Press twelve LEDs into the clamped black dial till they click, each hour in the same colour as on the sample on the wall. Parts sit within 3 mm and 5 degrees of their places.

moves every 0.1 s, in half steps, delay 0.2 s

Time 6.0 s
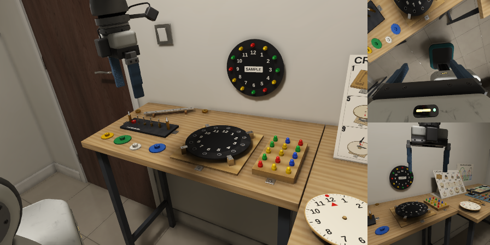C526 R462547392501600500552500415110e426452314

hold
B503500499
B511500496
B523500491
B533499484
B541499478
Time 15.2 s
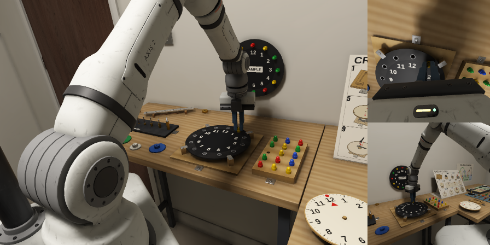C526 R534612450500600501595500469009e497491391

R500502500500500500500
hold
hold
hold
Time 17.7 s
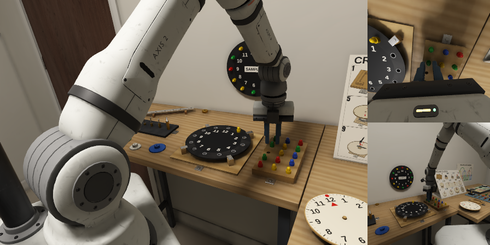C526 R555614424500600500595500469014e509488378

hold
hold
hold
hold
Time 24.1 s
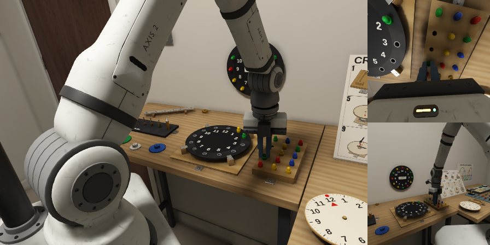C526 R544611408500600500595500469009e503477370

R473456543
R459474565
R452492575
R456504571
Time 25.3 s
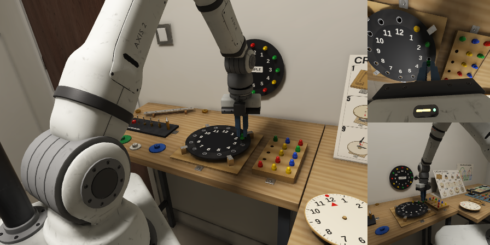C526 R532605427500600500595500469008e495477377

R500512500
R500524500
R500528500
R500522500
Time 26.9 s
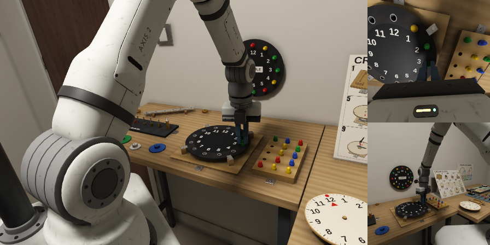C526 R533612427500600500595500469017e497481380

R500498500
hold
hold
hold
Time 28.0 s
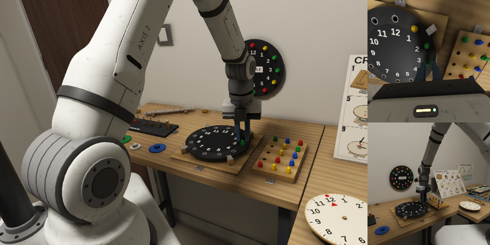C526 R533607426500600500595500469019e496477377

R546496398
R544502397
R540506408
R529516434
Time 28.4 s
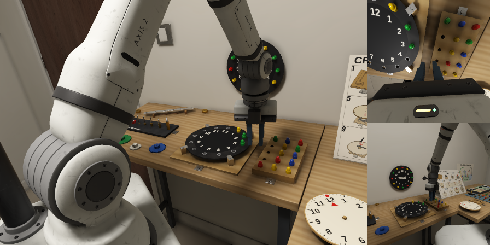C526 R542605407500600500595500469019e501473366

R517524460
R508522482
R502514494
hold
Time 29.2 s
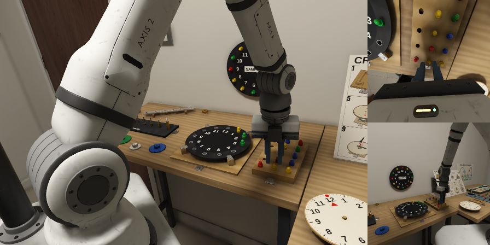C526 R547610395500600500595500469019e505474363

R500522500
hold
hold
hold
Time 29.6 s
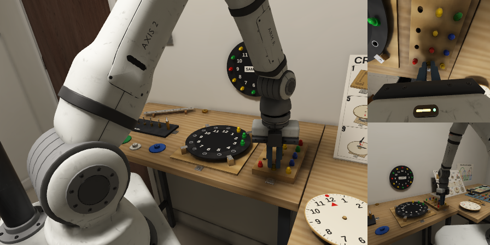C526 R547614395500600500595500469009e507476364

hold
R500482500
R499462502
R492446508
R482444516
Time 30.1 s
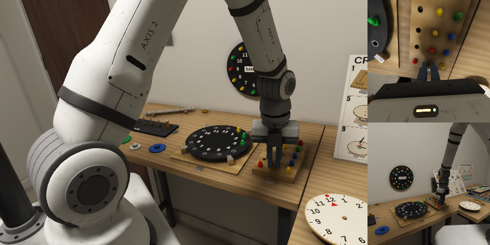C526 R547611395500600500595500469008e505474363

R464456539
R444474559
R432490571
R430498572
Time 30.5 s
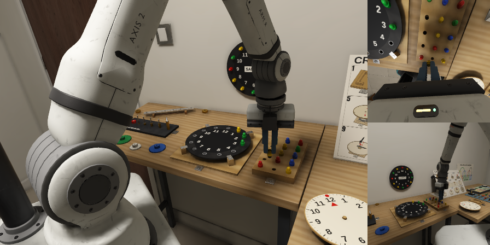C526 R542602400500600500595500469008e497470363

R436502568
R441508562
R459516543
R476522525
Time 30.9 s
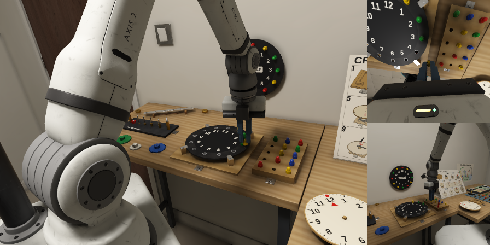C526 R528601415500600499595499469008e491470370

R492518509
R497512503
hold
hold
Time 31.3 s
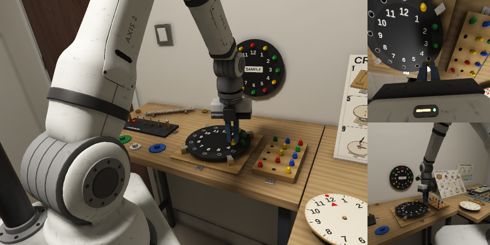C526 R524605419500600500595500469008e490472373

hold
R500512500
R499524502
R499528502
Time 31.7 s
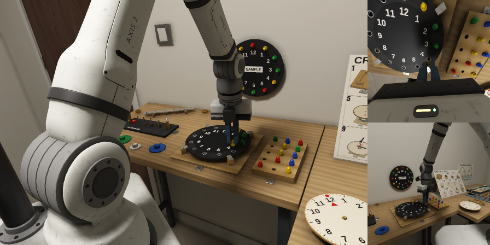C526 R524606420500600500595500469008e491473374

R499522502
R500522500
R498528499
R498534499
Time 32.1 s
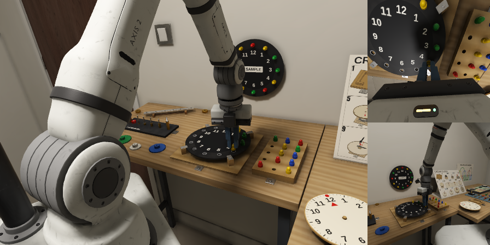C526 R524610420500600500595500469009e492475376

R496524498
R496524498
hold
hold
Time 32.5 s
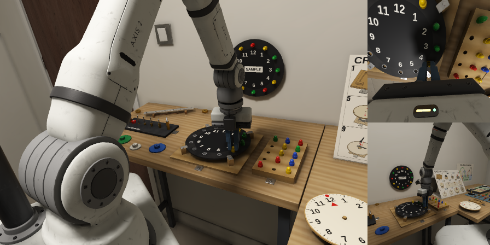C526 R524612420501600501595499469009e493476377

R498514499
R498504499499500502510
R498502499499500502507
R498500499
hold
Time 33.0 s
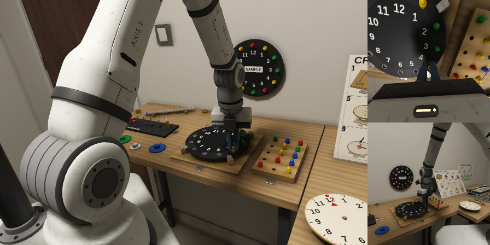C526 R524612420500600500595500469011e493476377

hold
hold
R500486500500500500504
R503472499
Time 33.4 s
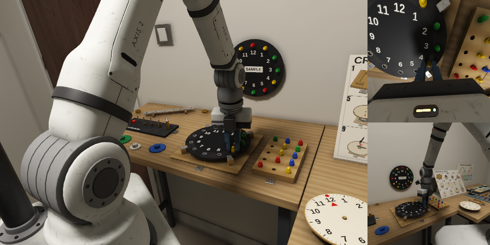C526 R524612420500600500595500469016e493476377

R514466482
R530472461
R544484443
R552496435
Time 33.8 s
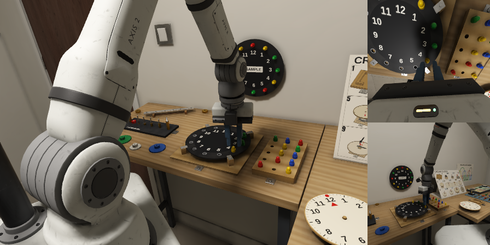C526 R527606416500600500595500469020e492472372

R552504435
R548510440
R533518458
R517524477
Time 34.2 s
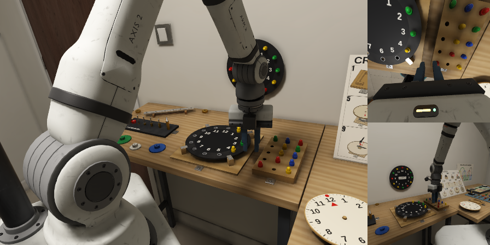C526 R537606403500600500595500469020e498472366

R506520492
R501510498
R500504500
hold
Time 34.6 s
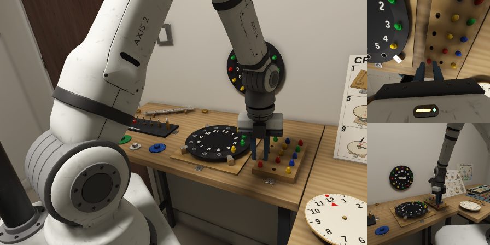C526 R539610400500600500595500469020e501473366

hold
hold
R500512500
R500524500500500500480
R500522500
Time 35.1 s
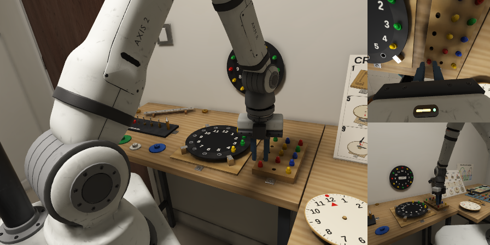C526 R539610400500600500595500469020e502474366

hold
hold
hold
hold
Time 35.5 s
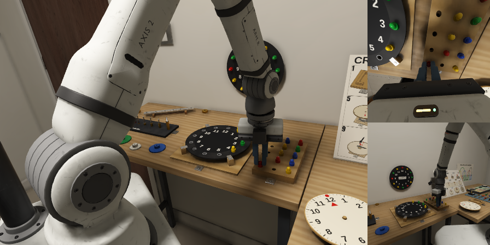C526 R539614400500600500595500469009e503476368

hold
hold
R500482500
R498464499
R492448503
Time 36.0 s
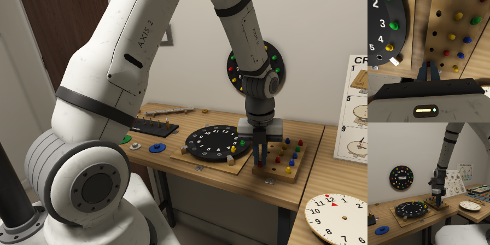C526 R539613400500600500595500469009e502475367

R483444510
R460456526
R436472542
R421488551
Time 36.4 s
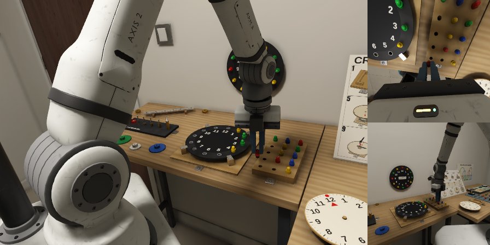C526 R535603403500600500595500469008e495469364

R419496552
R423504547
R432508542
R452518531
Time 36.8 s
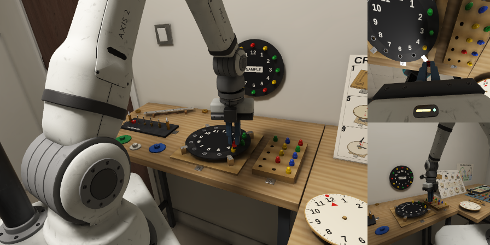C526 R519601413500600500595500469008e487468368

R473522517
R491520507
R497510503
R500504500
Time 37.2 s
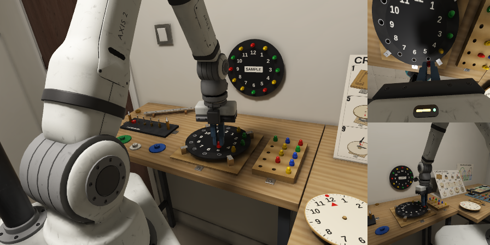C526 R513605418500600500595500469008e485469372

hold
hold
hold
R500512500
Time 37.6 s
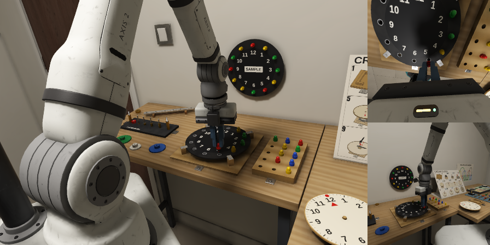C526 R513606418500600500595500469008e485470373

R500524500
R500528500
R500522500
R499520497
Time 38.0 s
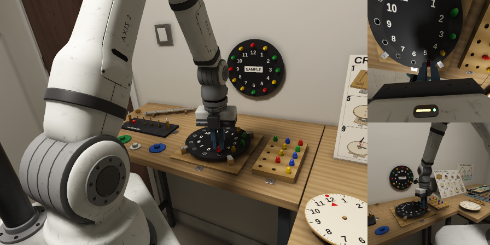C526 R513609418500600500595500469008e486472375

R501520498
R501522498
R499524497
R499526497
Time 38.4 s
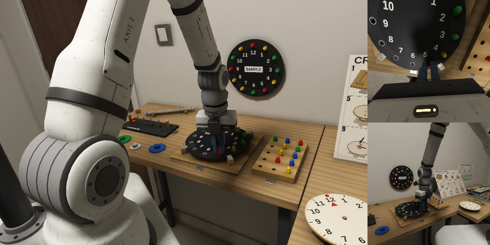C526 R513611418500600501595500469009e487473377

hold
hold
R501512498
R501504498497500501510
R501502498498500499507
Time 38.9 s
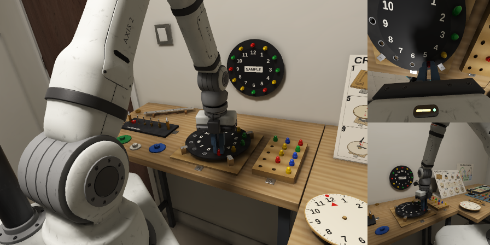C526 R512612418500600501595500469009e487473377

hold
R500500500500500500500
hold
hold
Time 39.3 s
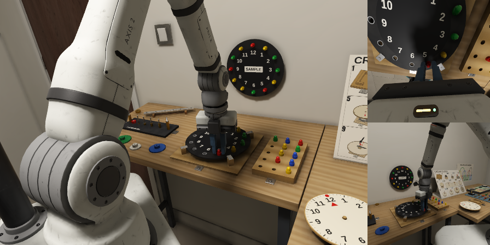C526 R513612417500600500595500469016e487473377

hold
R500484500500500500504
R504468502
R526466509
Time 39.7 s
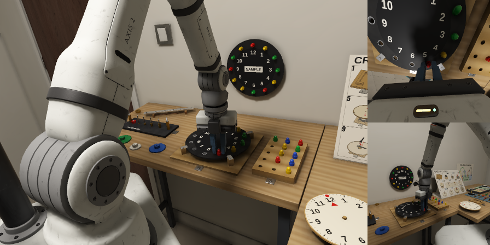C526 R513611418500600500595500469017e487473376

R556474517
R581488524
R593496527
R596500530
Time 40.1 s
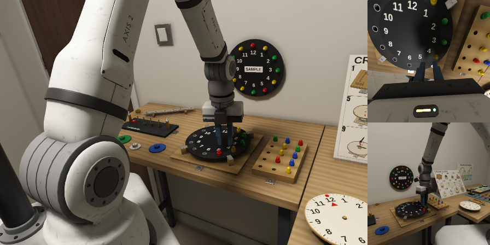C526 R522605421500600500595500469020e490472374

R598500531
R598500531
R597500529
R590504528
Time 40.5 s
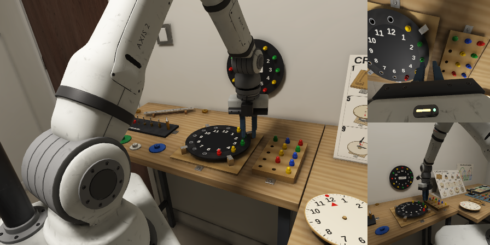C526 R542605427500600500595500469020e500480377

R580508526
R557518518
R533524510
R512520503
